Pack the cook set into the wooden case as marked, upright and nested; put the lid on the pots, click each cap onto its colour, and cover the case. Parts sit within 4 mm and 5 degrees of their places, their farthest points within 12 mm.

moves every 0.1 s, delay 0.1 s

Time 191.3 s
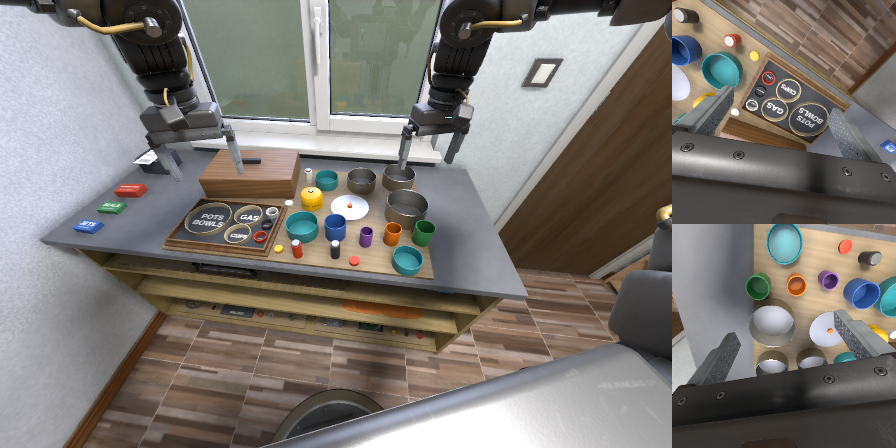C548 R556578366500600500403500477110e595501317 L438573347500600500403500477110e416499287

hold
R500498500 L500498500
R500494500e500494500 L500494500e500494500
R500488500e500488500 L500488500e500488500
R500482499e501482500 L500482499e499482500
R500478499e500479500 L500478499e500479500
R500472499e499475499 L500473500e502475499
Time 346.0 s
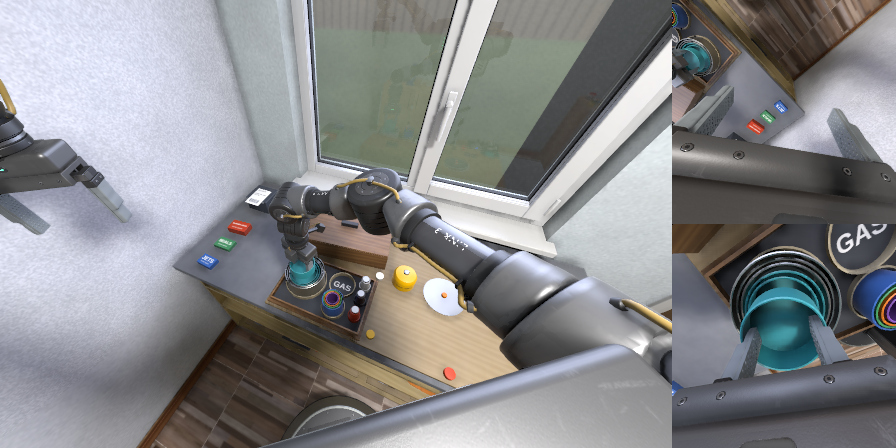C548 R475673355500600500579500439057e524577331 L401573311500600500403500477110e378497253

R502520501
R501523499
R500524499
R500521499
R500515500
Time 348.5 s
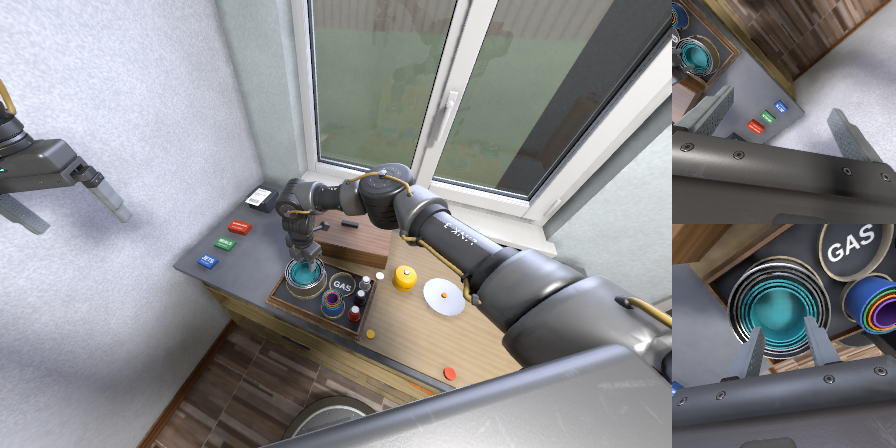C548 R480668355500600501579501438047e530576333 L401573311500600500403500477110e378497253

R556498500499501500540
R556500500499501500537
R555500500
R556500500
R556499499
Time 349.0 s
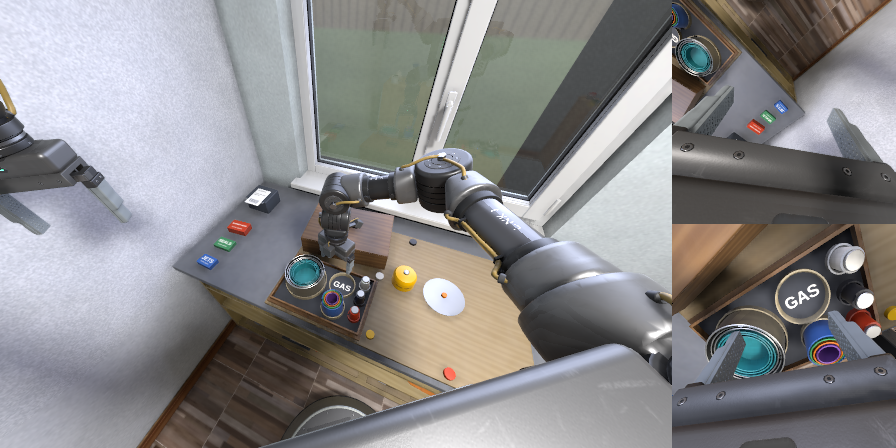C548 R506667356500600500578500437098e557572341 L401573311500600500403500477110e378497253

R556499500500501499500
R555500500
R555501500500501500500e548495494
R556502500
R555503500500501500500
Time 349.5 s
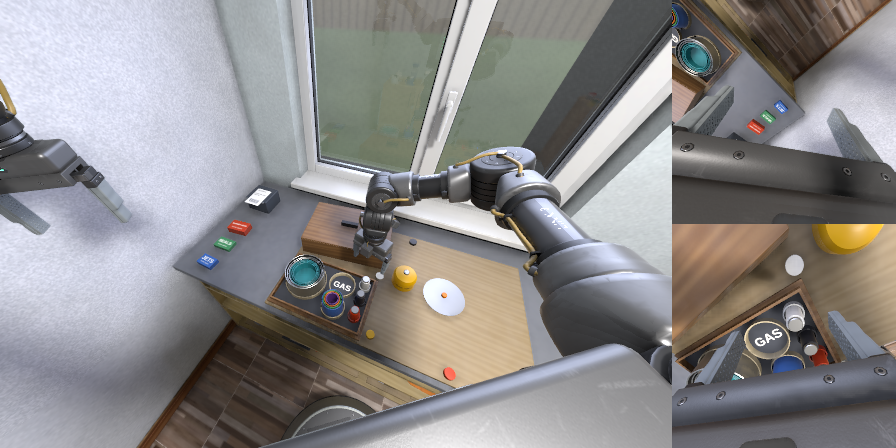C548 R535667356500600500577500436098e584570340 L401573311500600500403500477110e378497253

R555505499
R553508499
R549513500499501500500
R543518500
R529519500500501500500
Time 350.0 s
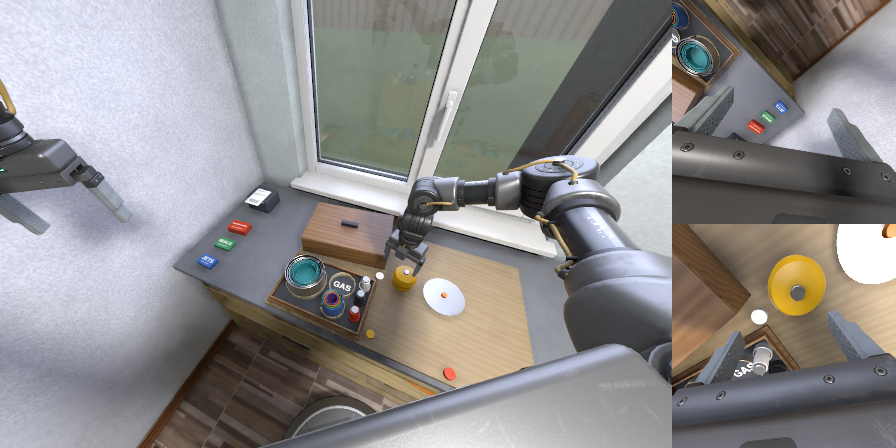C548 R561671356500600500576500435098e606570333 L401573311500600500403500477110e378497253

R515518500e506506496
R505510501
R501504500
hold
hold
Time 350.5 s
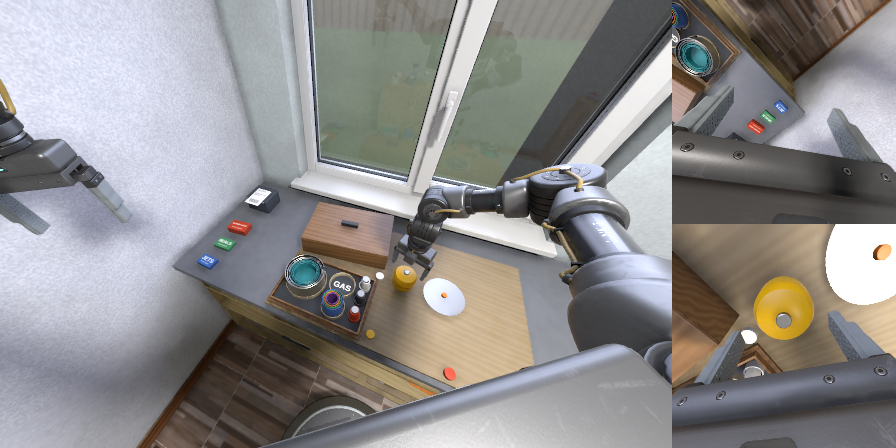C548 R567677356500600500576500435098e611573331 L401573311500600500403500477110e378497253

hold
R500510500
R500521500
R500527500
R500525501
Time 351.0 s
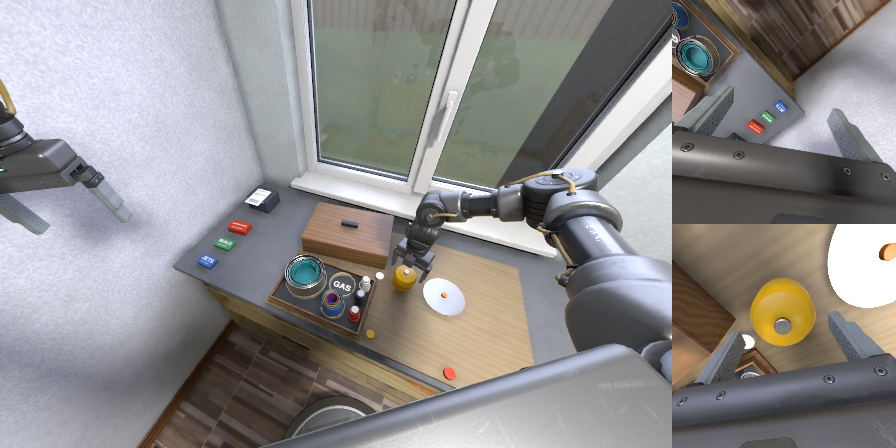C548 R567682356500600500576500435098e610575331 L401573311500600500403500477110e378497253

R500520500
R500515499
R500509500
R500506500500500500460
R500503500500500500460
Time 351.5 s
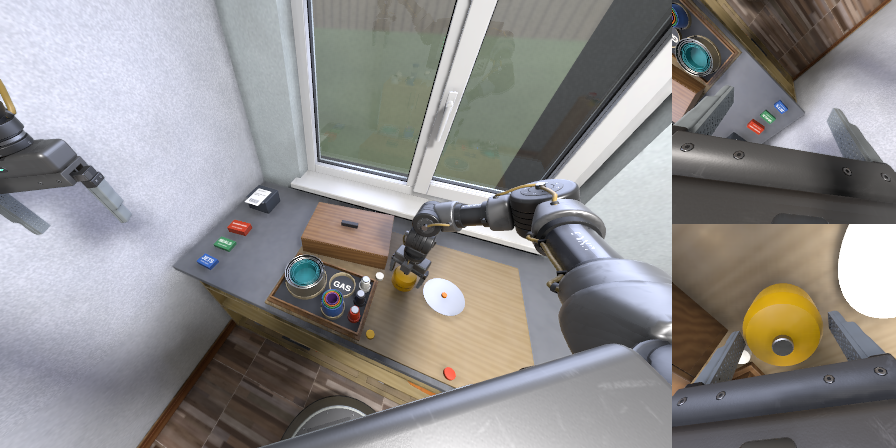C548 R567690356500600500576500435095e607582331 L401573311500600500403500477110e378497253

R500502500500500500460
R500501500500500500460
R500501500500500500490
R500501500500500500490
R500501500500500500490
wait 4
R500495500
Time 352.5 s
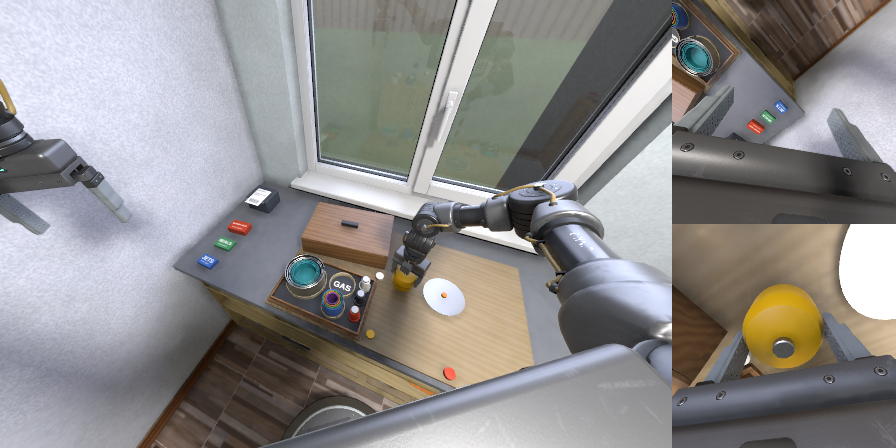C548 R567691356500600500576500435082e607582331 L401573311500600500403500477110e378497253

R500488500
R499475501
R498465499
R492454499
R484451498e500470505
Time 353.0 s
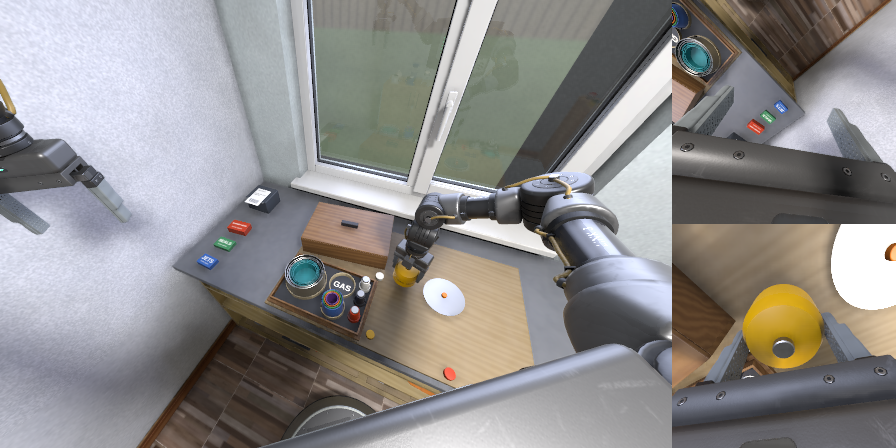C548 R566678356500600500576500435082e610575331 L401573311500600500403500477110e378497253

R472455497e488473510
R461465495e477482513
R451480495e465492516
R446491495e457497517
R444500494
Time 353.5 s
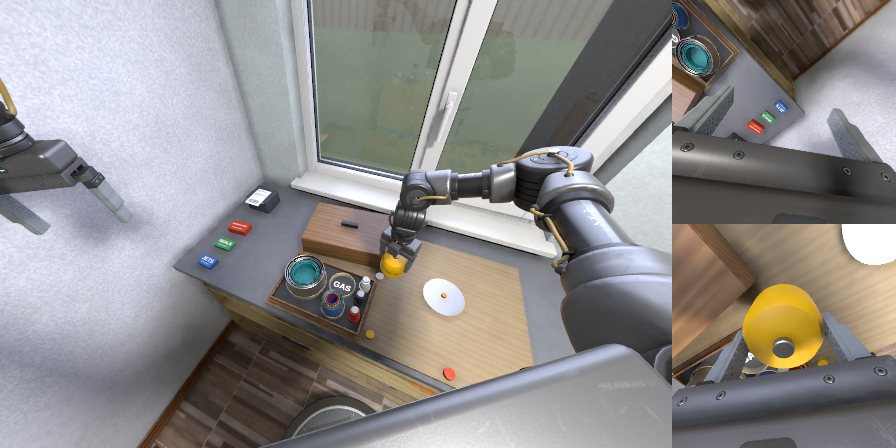C548 R546663354500600500576500435082e597567337 L401574311500600500403500477110e378497253

R445504494
R445506494
R445507494
R446508494
R449512494
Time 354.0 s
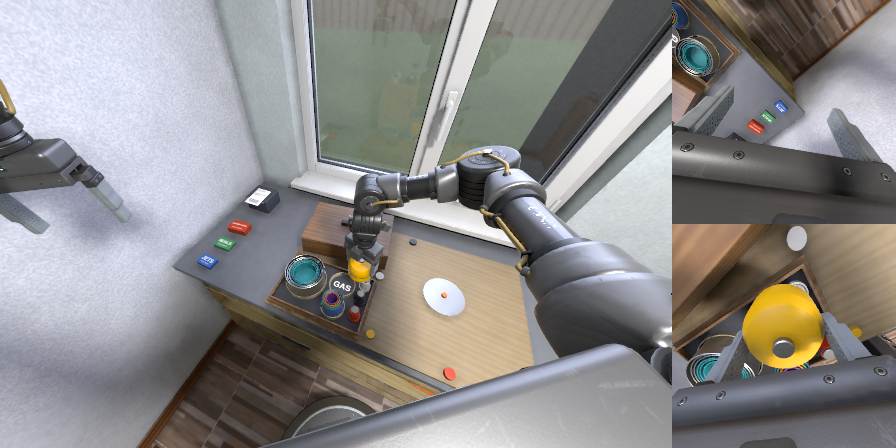C548 R521666351500600500576500435082e577570341 L401573311500600500403500477110e378497253

R464524496
R482534498
R497534499
R501525500
R502513500
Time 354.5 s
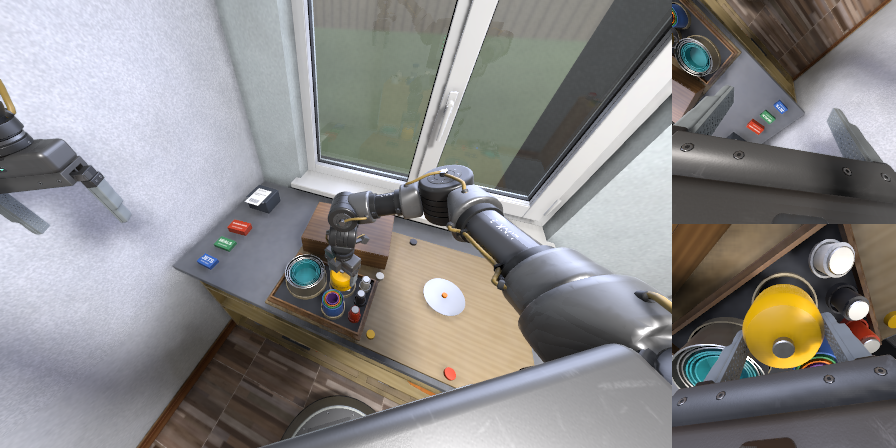C548 R509679350500600499576500435082e562580340 L401573311500600500403500477110e378497253

hold
hold
hold
hold
hold
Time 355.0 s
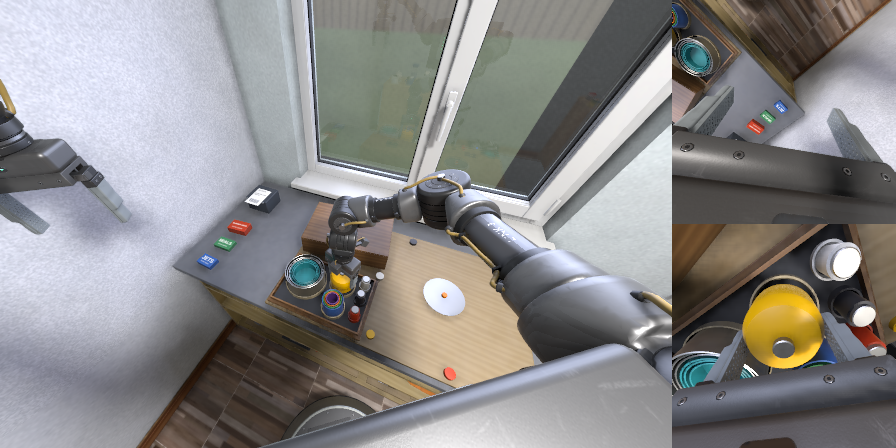C548 R509681350500600500576500435082e561582339 L401573311500600500403500477110e378497253

hold
hold
R501499499
hold
hold
hold
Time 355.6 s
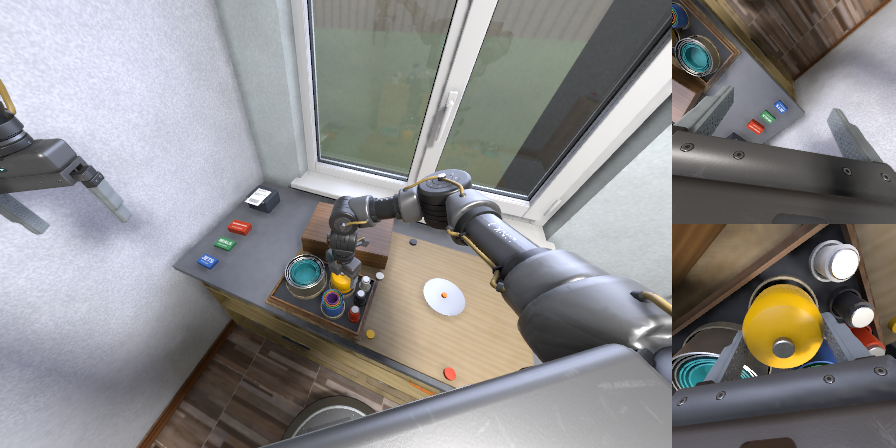C548 R510681350500600500576500435082e562582339 L401573311500600500403500477110e378497253

R500503500e497499500
R500508500
R500512500
R500513499
R500511500
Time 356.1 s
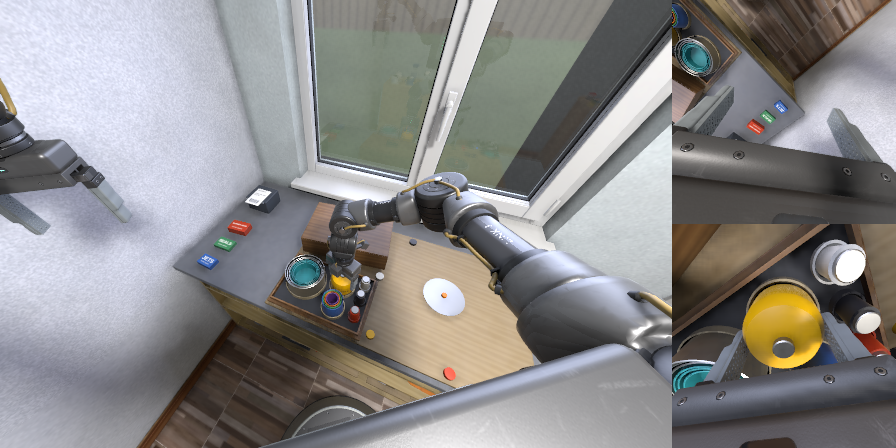C548 R510685350500600500576500435082e561584339 L401574311500600500403500477110e378497253

R500509500
R500505499
hold
hold
R500501500500500500510
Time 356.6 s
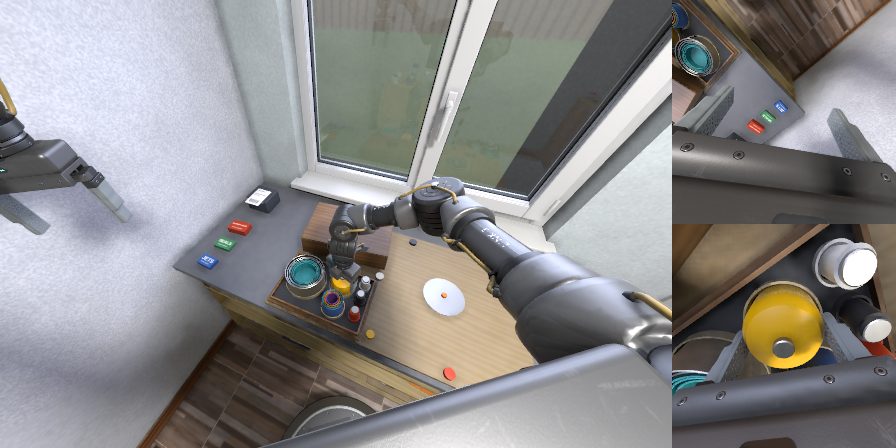C548 R509688350500600500576500435082e560586338 L401574311500600500403500477110e378497253

hold
hold
hold
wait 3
R500493500
R500486500
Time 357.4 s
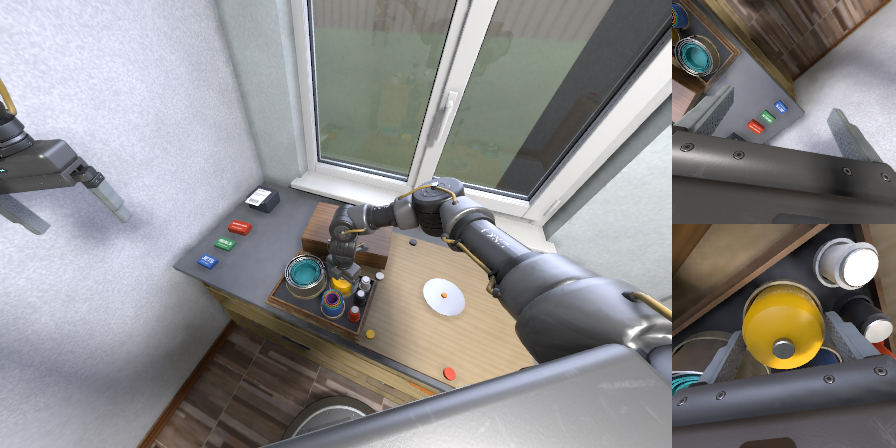C548 R509689350500600500576500435092e560587338 L401574311500600500403500477110e378497253

R500475500
R501466499
R505455500
R513454499500500500460
R529470497500500500460e531476504
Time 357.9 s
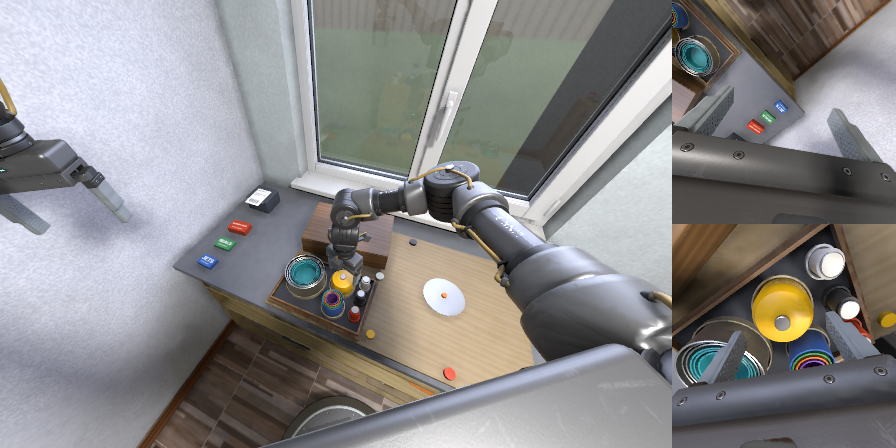C548 R511672350500600500576500435092e564578341 L401574311500600500403500477110e378497253

R545491495500500499460
R555506494499500500460
R555511494499500500460
R556514494500500500473
R554513494500500500500
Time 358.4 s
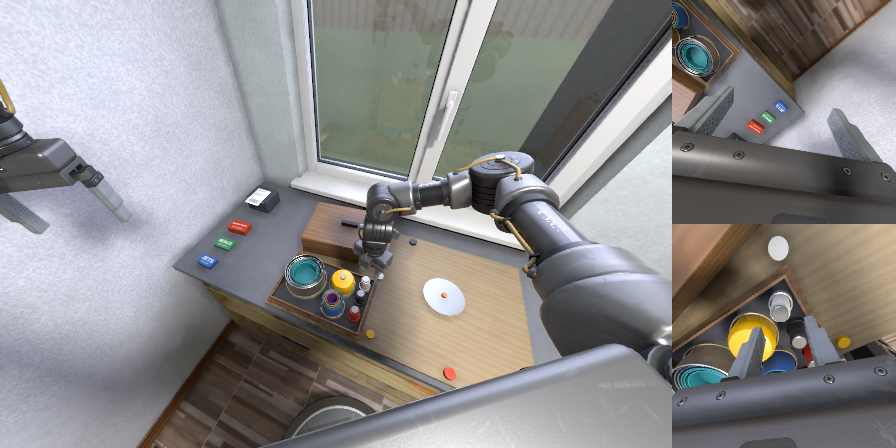C548 R533670347500600500576500435040e584573340 L401573311500600500403500477110e378497253

R555513494
R554513494
R555513494e544500480
R554512495e541498479
R555513495
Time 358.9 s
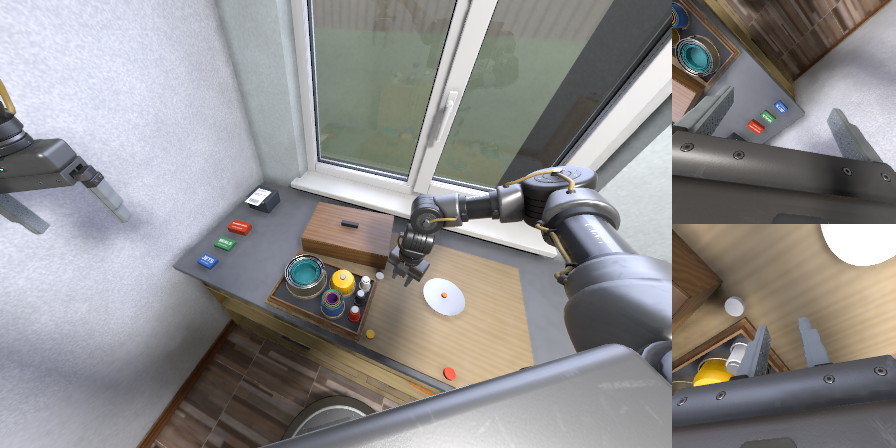C548 R564677345500600500576500435034e613574329 L401573311500600500403500477110e378497253

R554513494
R554513494
R554514494
R550515495
R545515495
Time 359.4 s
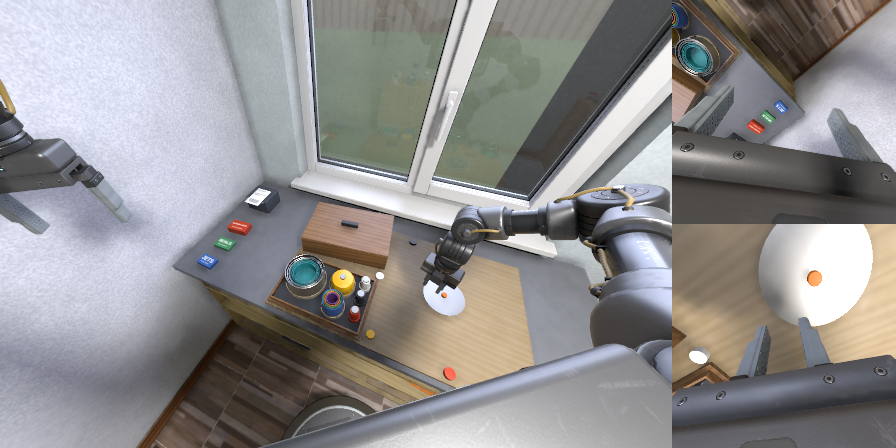C548 R588683342500600500576500435034e628575319 L401573311500600500403500477110e378497253

R532514497
R520513498e505502494
R509508500
R503503500
hold
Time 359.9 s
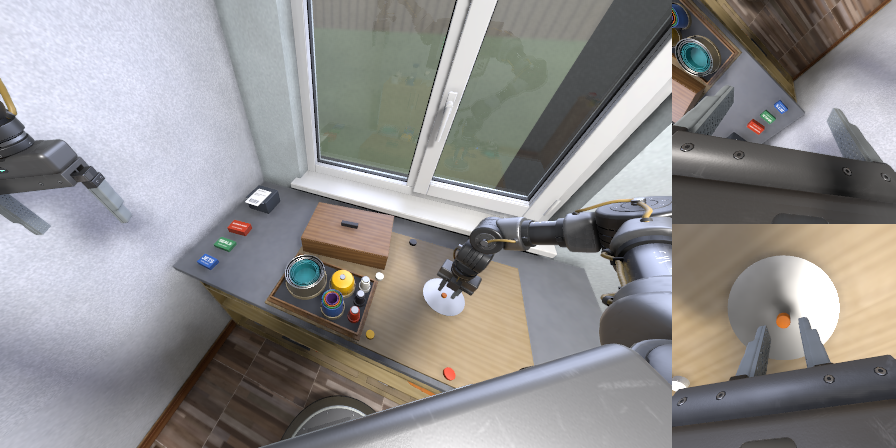C548 R600690341500600500576500435034e634577313 L401574311500600500403500477110e378497253

hold
hold
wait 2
R499500500
hold
R499500500
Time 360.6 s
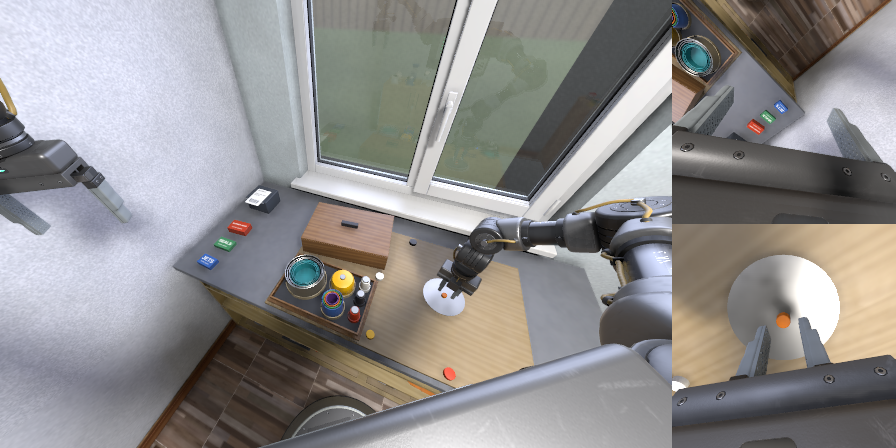C548 R600690341500600500576500435034e634577313 L401574311500600500403500477110e378497253

hold
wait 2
R500506500
R500511500
R500513499
R501510500
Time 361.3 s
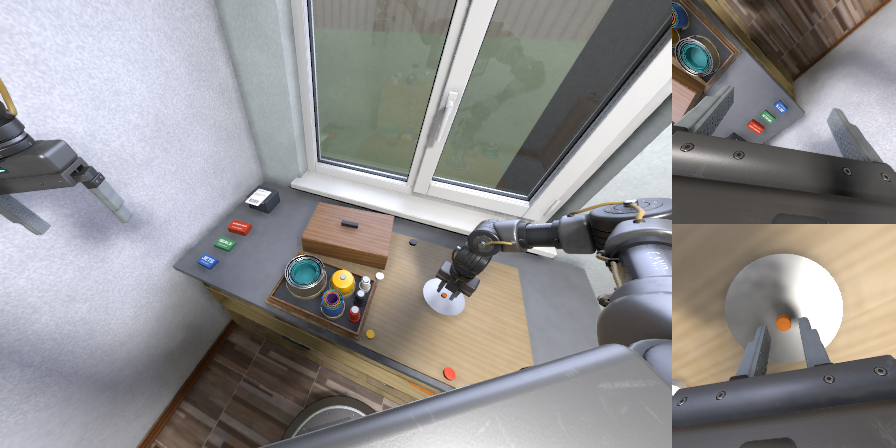C548 R600692341500600500576500435034e633578313 L401574311500600500403500477110e378497253

R501507500
R500504500500500500466
R499503500
hold
R500501500
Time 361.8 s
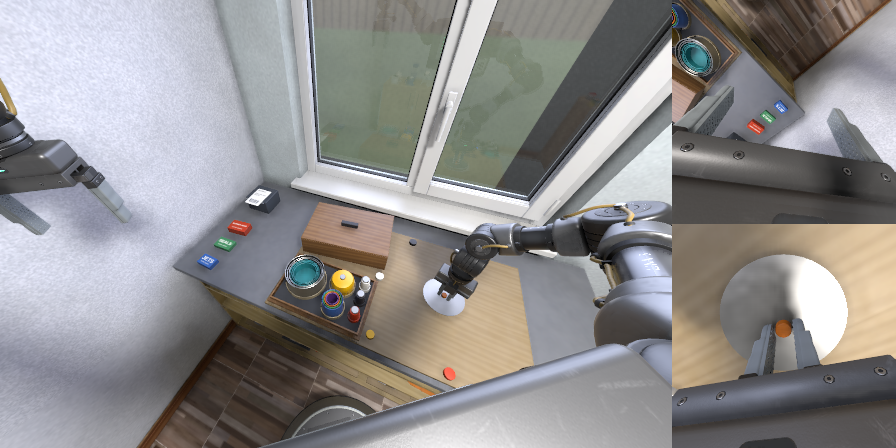C548 R600695341500600500576500435017e632580314 L401574311500600500403500477110e378497253

hold
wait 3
R500495500
R500487500
R497475501
R492465501
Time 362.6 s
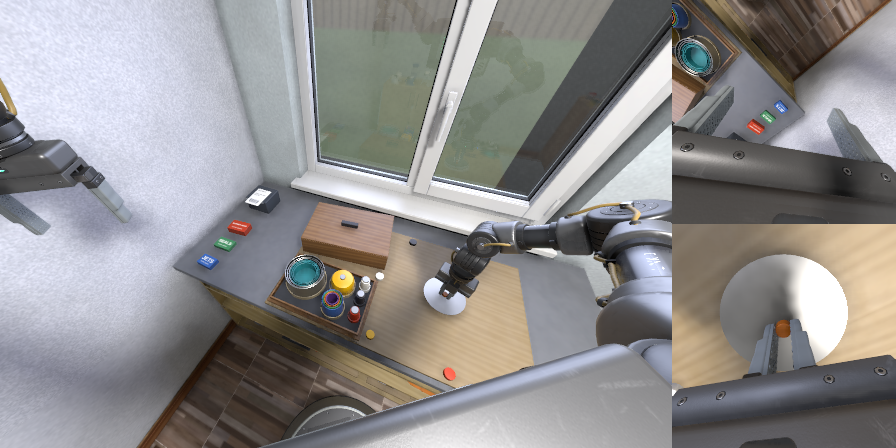C548 R600692341500600500576500435016e633579313 L401574311500600500403500477110e378497253

R480460502
R468459504e492482512
R457466505e482484521
R451475507
R446483507
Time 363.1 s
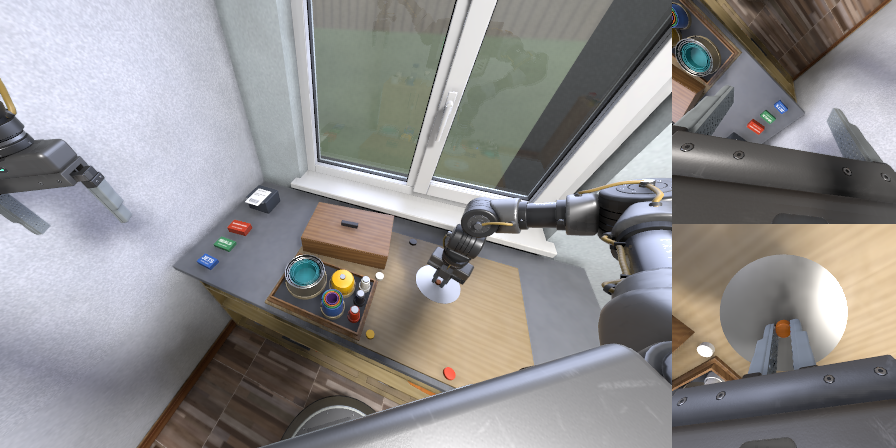C547 R586674343500600500576500435016e631570317 L401573311500600500403500477110e378497253

R444489507
R443494507
R443497507
R443499507e451504525
R443499506e448502523
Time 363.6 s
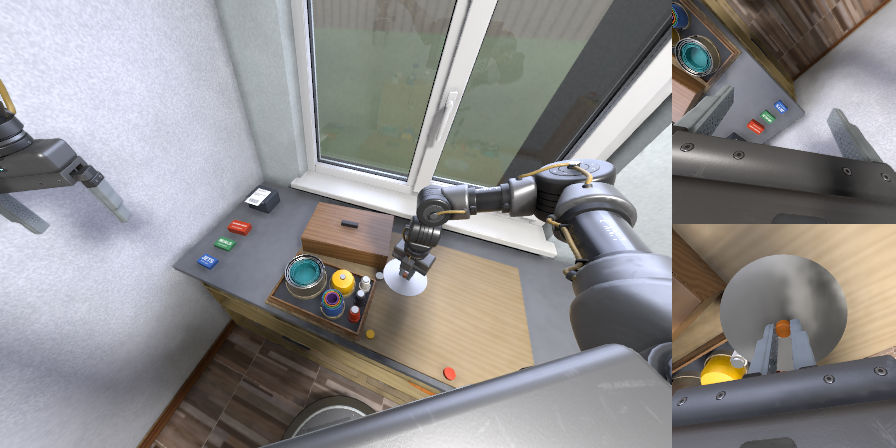C548 R558670346500600500576500435016e611571331 L401573311500600500403500477110e378497253

R443499507
R442500507
R443500507
R443500506
R444499507
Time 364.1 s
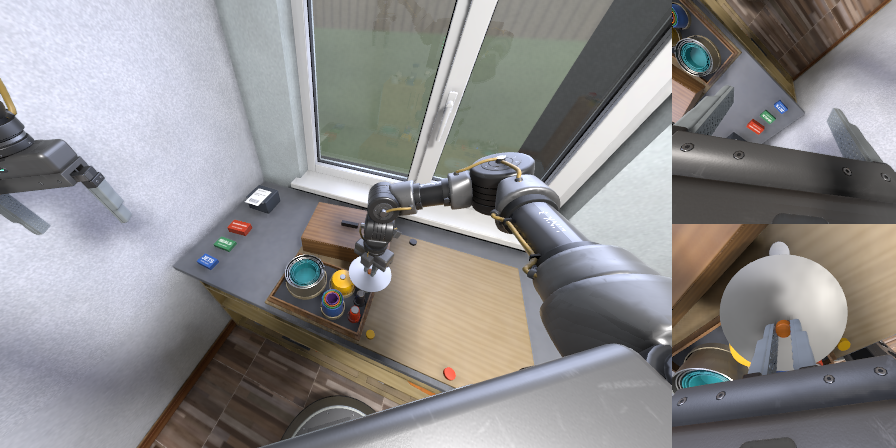C548 R529670349500600500576500435016e585573340 L401574311500600500403500477110e378497253

R443499507
R443500507e443501500
R443500507e441500497
R443500507
R444501507
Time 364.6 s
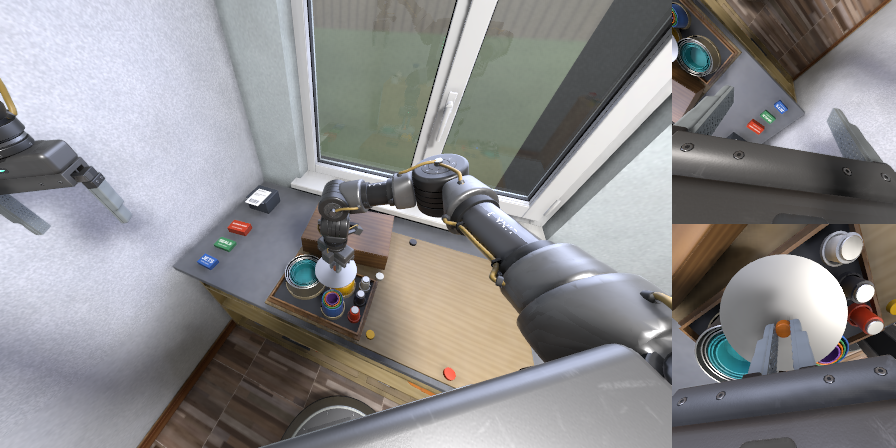C548 R500670353500600500576500435016e556574341 L401574311500600500403500477110e378497253

R447503507
R452505506
R464506504
R476507503
R489505502
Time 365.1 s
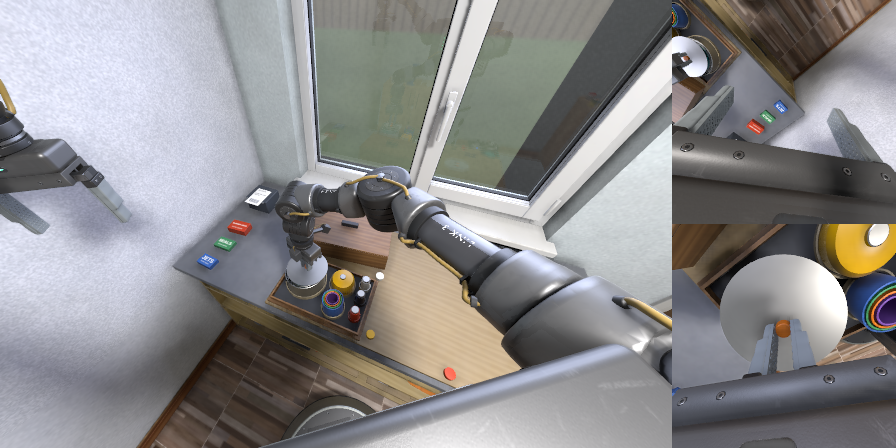C548 R478672355500600500576500435016e529577333 L401573311500600500403500477110e378497253

hold
hold
hold
hold
R500503500
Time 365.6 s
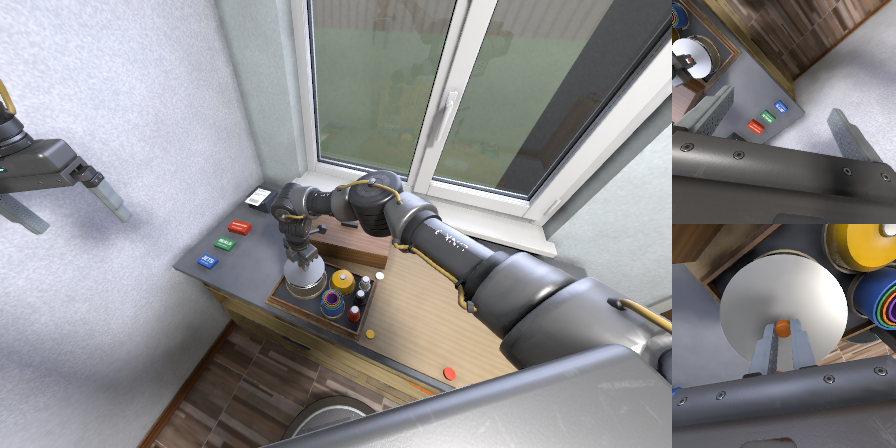C548 R476673356500600500576500435016e525578330 L401573311500600500403500477110e378497253

R500507500
R501509499
R501509499
R501507500
R500506500
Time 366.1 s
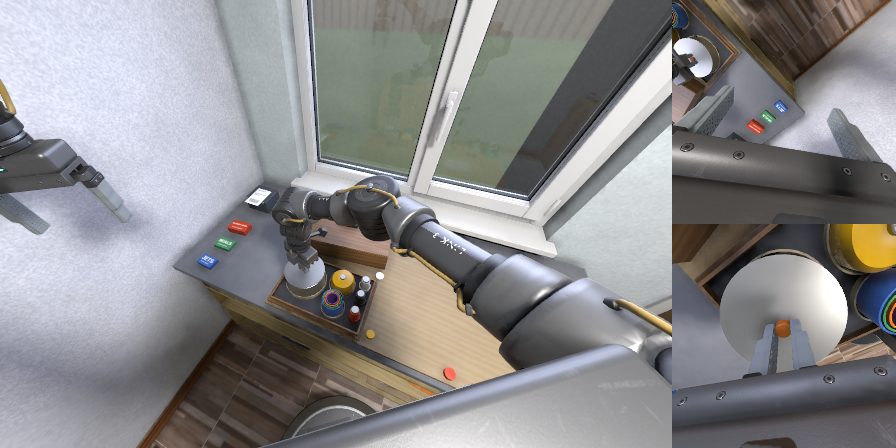C548 R476677355500600500576500435016e524580330 L401573311500600500403500477110e378497253

hold
hold
hold
R500502500500500500514
hold
hold
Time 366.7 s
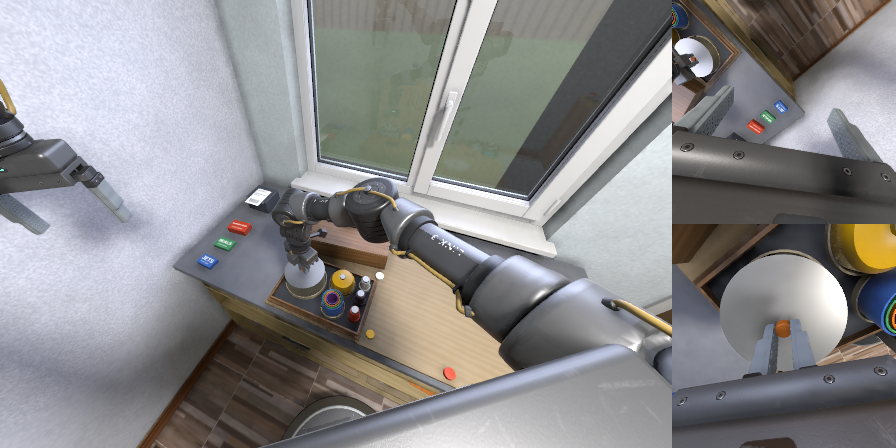C547 R476677356500600500576500435022e524581329 L401573311500600500403500477110e378497253

hold
hold
hold
R500494500
R501486499500501500500
R503474497500506500500
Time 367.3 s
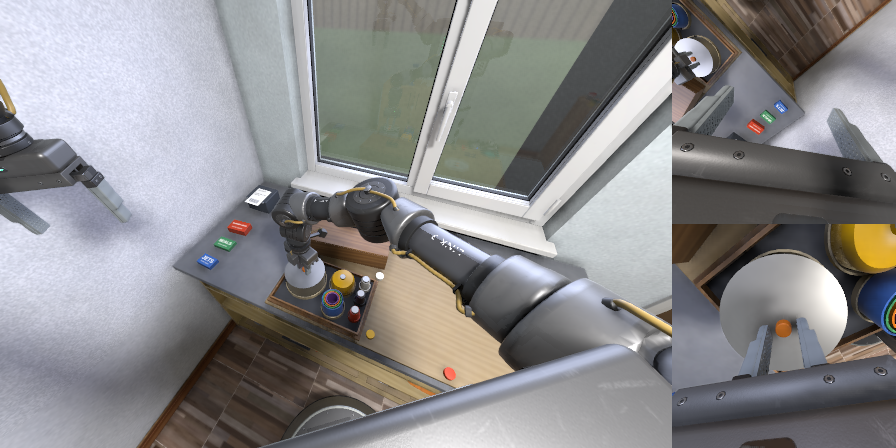C548 R476676356500600500576500435030e524581329 L401573311500600500403500477110e378497253

R509468493500512500510e521478515
R521475482500515500500e536479518
R535488471500516500500e548489519
R543499463499516500500e552500516
R544505462499516500500e546499512
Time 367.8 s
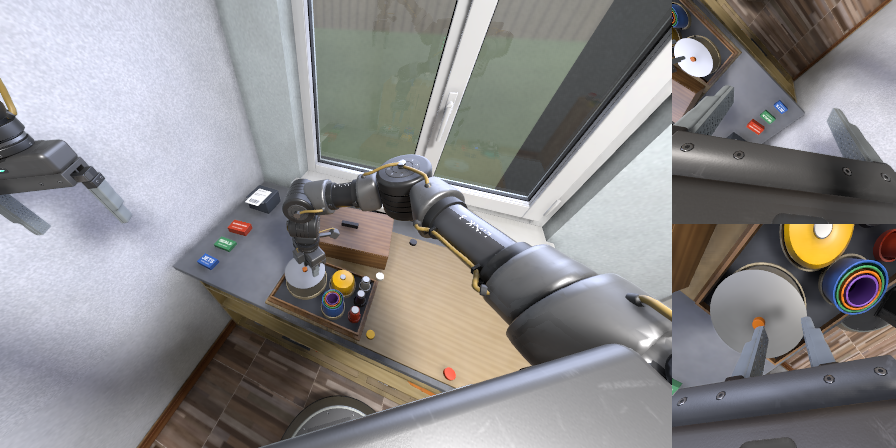C548 R486666347500600501560501420040e538573337 L401574311500600500403500477110e378497253

R544508461499516500500e542502508
R544508461499516500500e539505505
R543507461499516500500e534502503
R545508460499516499500e532502502
R545508461499516499500e531507500
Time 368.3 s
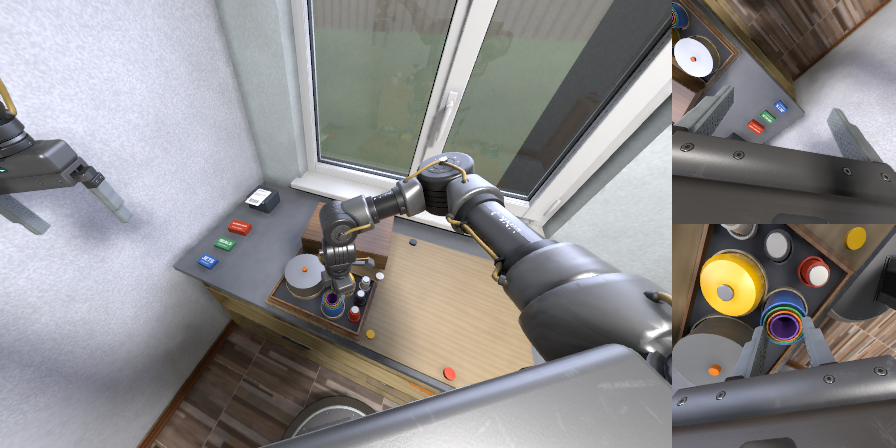C548 R510670327500600501533501406040e562574341 L401574311500600500403500477110e378497253

R545509461499516500500e532512498
R543512463500516500500
R539517466500516500500
R528529475500516500500
R515538486499515500500
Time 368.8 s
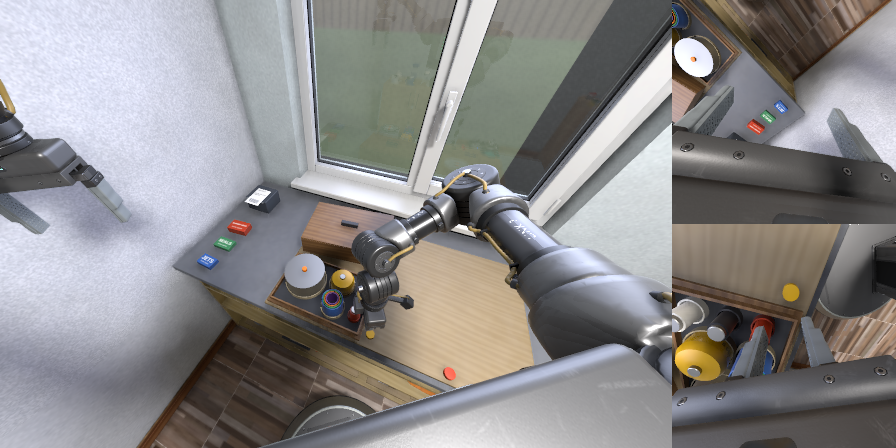C548 R529675310500600501508501400040e574580340 L401573311500600500403500477110e378497253

R506537495499515499500
R502526499500514499500e506524491
R500514500500510500500
hold
hold
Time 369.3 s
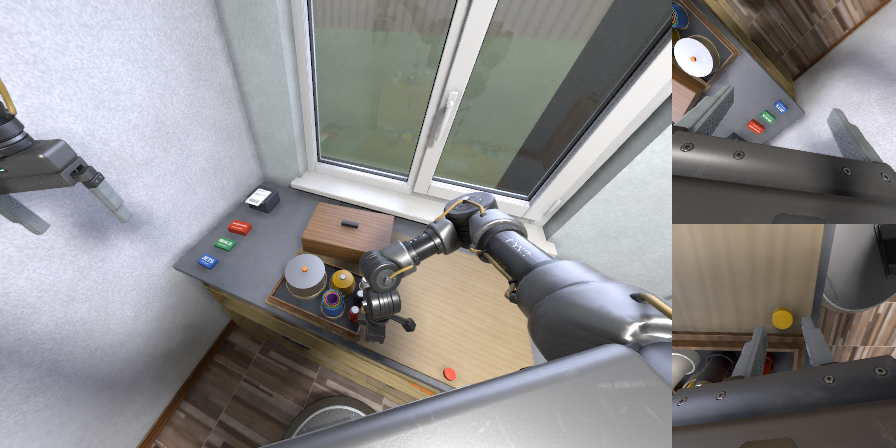C548 R531689308500600500486500401040e579594335 L401574311500600500403500477110e378497253

hold
hold
R499509501
R499518501
R500519500
R501512500
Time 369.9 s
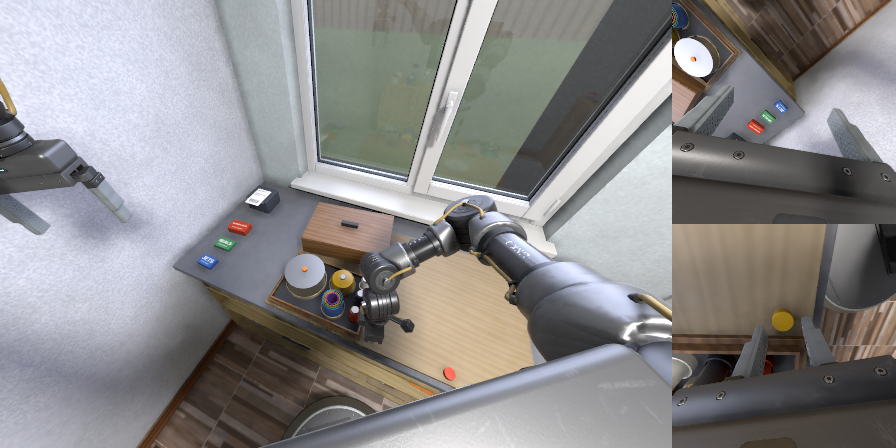C548 R531693308500600500486500401040e580596334 L401574311500600500403500477110e378497253

R500507500
R500505500501500500460
R500503500
R500502500500500500500
hold
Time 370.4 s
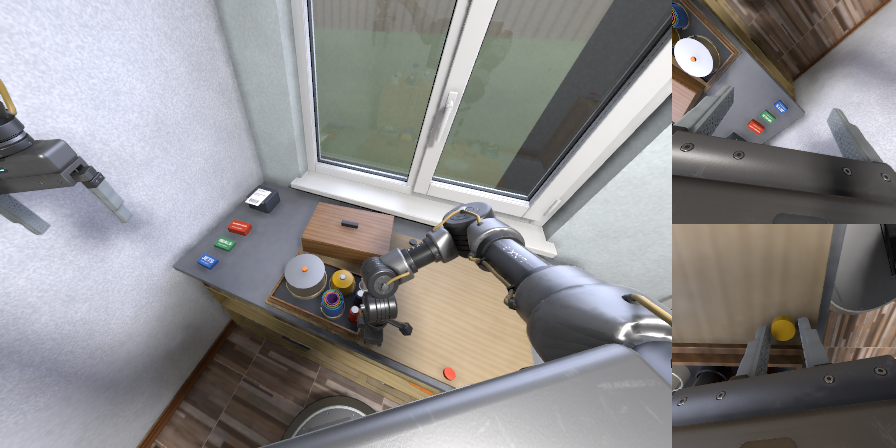C548 R531697308500600500486501401026e580599333 L401574311500600500403500477110e378497253

hold
hold
hold
R500495500
R500488500
R500476500
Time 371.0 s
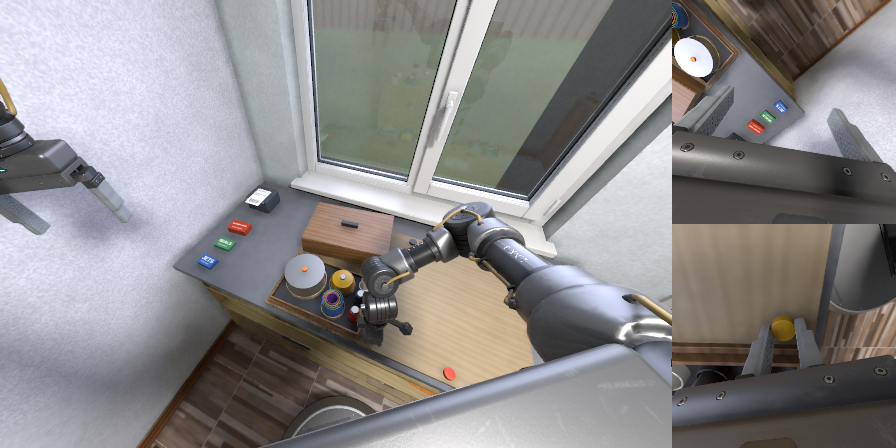C548 R531696308500600500486500401026e580599333 L401574311500600500403500477110e378497253

R500466500500499500500
R497457505500494500500e494467513
R494453512500488500500e492460514
R488460524500484499500e491463512
R481471536500483499500e491467510
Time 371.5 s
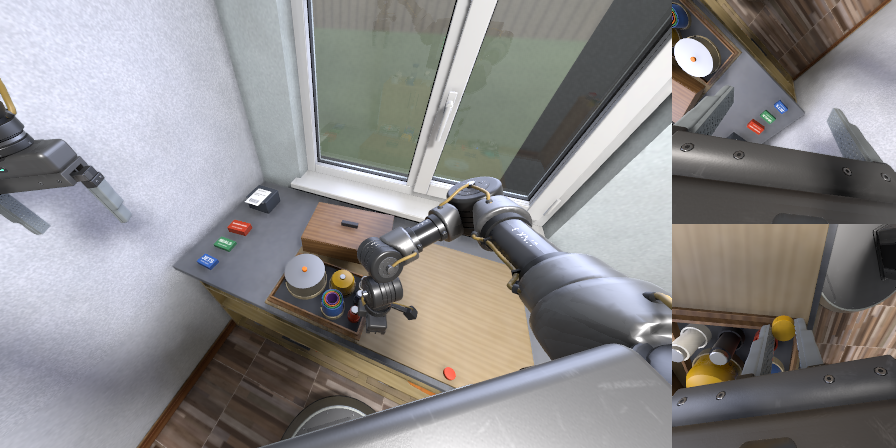C548 R529677312500600501497501400026e578586338 L401573311500600500403500477110e378497253

R477485544499484500500
R475493548500484500500
R476499549500484500500
R476500548501484500500
R477502545501484501500
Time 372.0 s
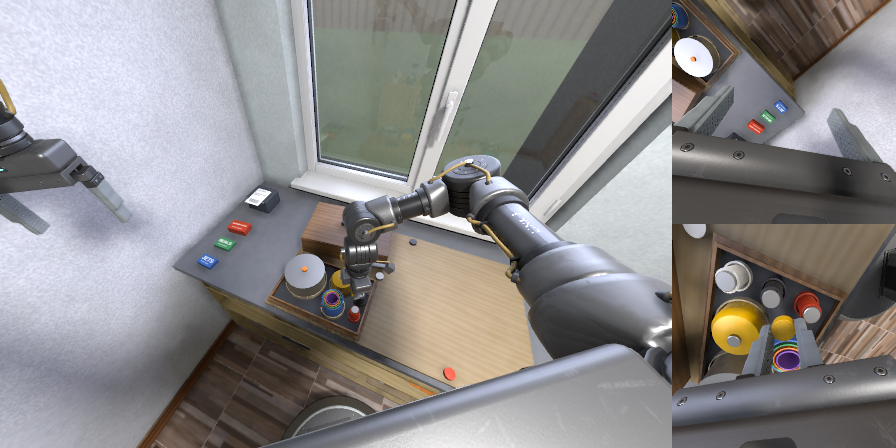C548 R517671336501600499528499404026e570575341 L401573311500600500403500477110e378497253

R479504542501483501500
R485507531501484500500
R491508520501485500500e483498500
R495506509501490500500
hold
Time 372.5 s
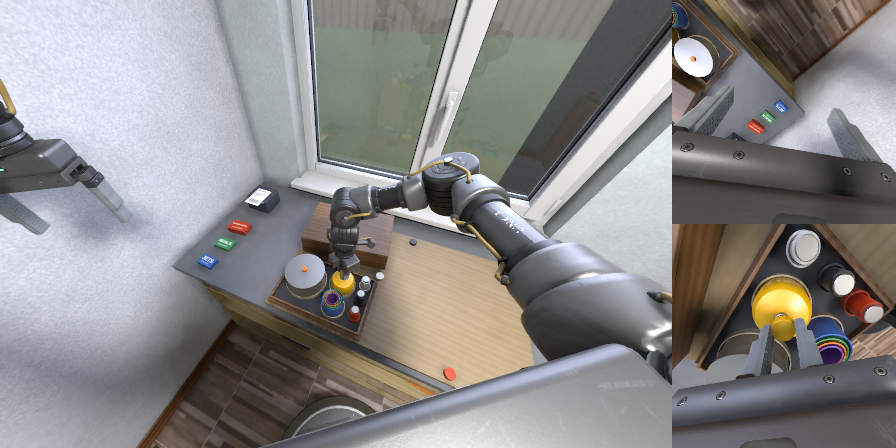C548 R509674350500600500551500414026e561574341 L401574311500600500403500477110e378497253

R501501499500499500500
hold
R501500500
hold
R500502500
R500506499
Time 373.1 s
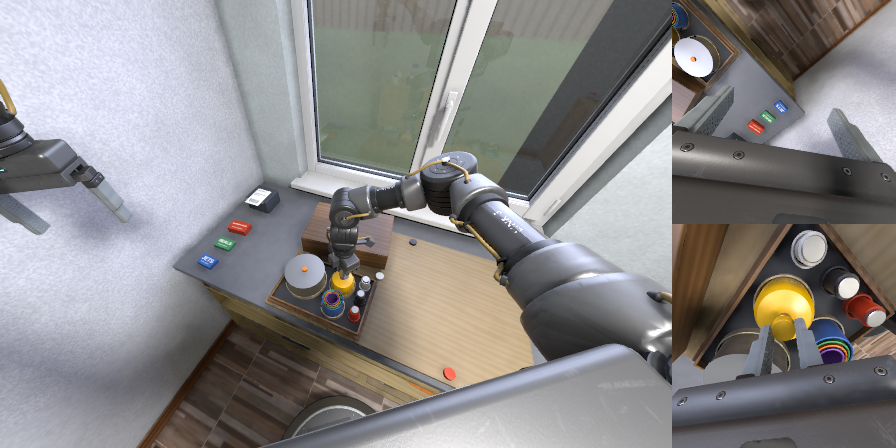C548 R509674350500600500552500414026e561574341 L401574311500600500403500477110e378497253

R501509499
R501509500
R500508500
R499506500
R500508500
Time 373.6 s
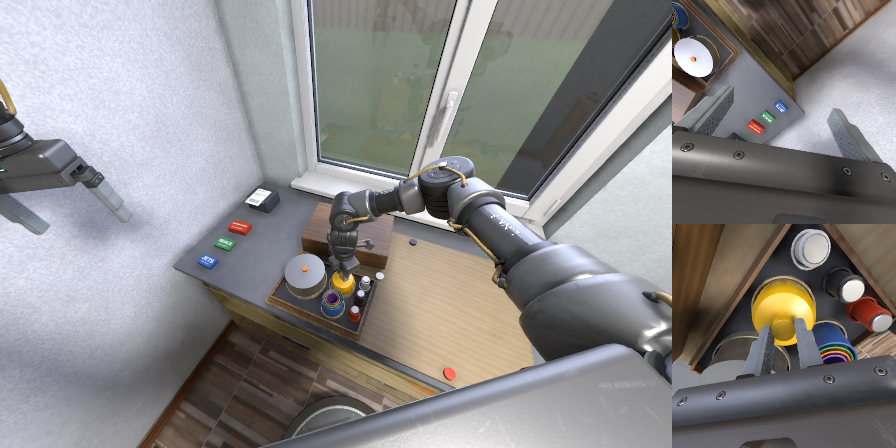C548 R510677350500600500552500414026e561576341 L401573311500600500403500477110e378497253

R500509500
R501511500
R501514500
R501515500
R501514500
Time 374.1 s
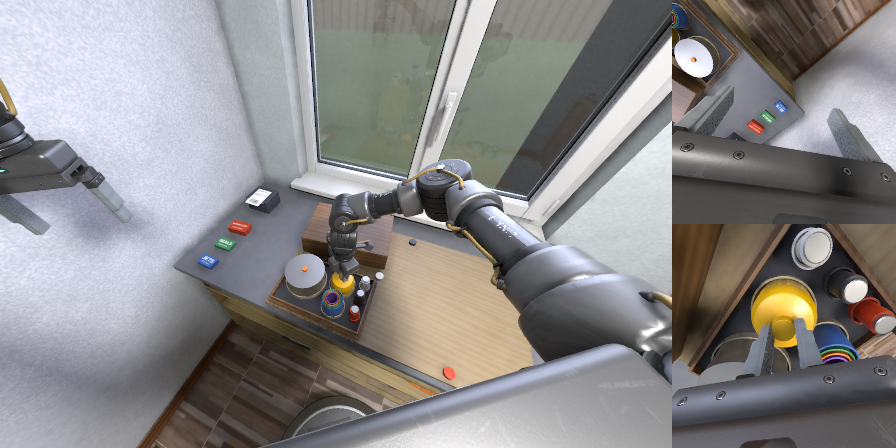C547 R509679351500600501552501414026e560578342 L401573311500600500403500477110e378497254

R501513500
hold
hold
R501505500
R501500500
R501495500
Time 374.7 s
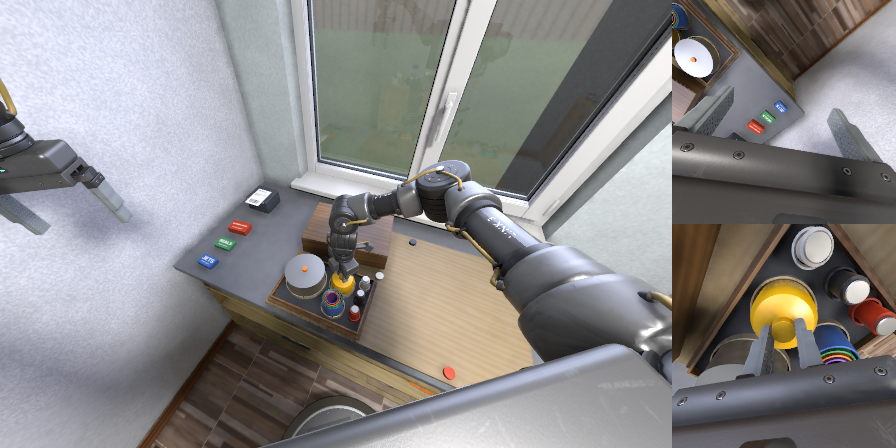C547 R509680351500600501552501415026e560578341 L401573311500600500403500477110e378497254

R501490500
R500490499
hold
hold
hold
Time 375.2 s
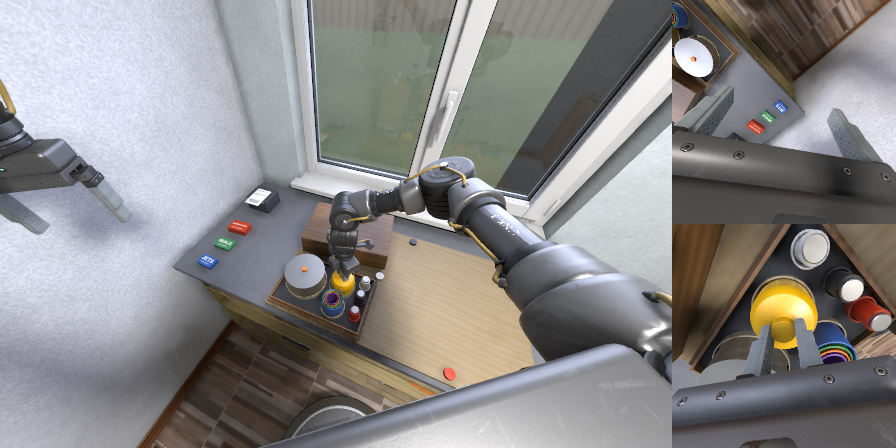C547 R509677350500600500552500414026e561576341 L401573311500600500403500477110e378497253

hold
R500503500
R500506500
R500507499
R500505499
